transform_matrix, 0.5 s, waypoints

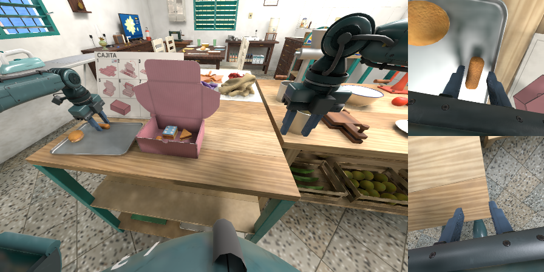R 438 -201 962, 1 0 -100, 0 -100 0, 45. L 548 517 843, 16 0 -99, 99 -2 16, 40. Base. Camera 114 10 1190, 76 9 -64, 12 -99 0
right matrix: 1.000 -0.002 0.010 0.438 -0.002 -1.000 -0.003 -0.201 0.010 0.003 -1.000 0.962; gripper: 0.045
left matrix: 0.016 0.988 0.156 0.548 1.000 -0.016 -0.003 0.517 -0.001 0.156 -0.988 0.843; gripper: 0.040
base: 0.000 0.000 0.000

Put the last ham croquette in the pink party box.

left gripper: 0.033
